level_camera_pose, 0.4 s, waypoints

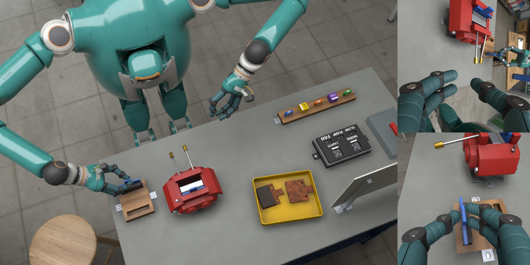R -295 1200 446, 71 69 13, 26 -8 -96, 7, tips 0 -13 145, 12 11 147, -12 11 147. L 7 1092 633, -52 72 -46, -70 -67 -25, 18, tips 0 18 145, 12 -17 146, -12 -17 147. Base. Camera 2128, -4 89 46, 100 5 0
R426800362571569513526492404007t500500500i500500500m500500500 L502773408448572454430433475018t500500500i500500500m500500500 B500500500

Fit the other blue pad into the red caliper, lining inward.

R426800362571569513526492404000t500528485i500478489m500478489 L502773408448572454430433475019t500500501i500499500
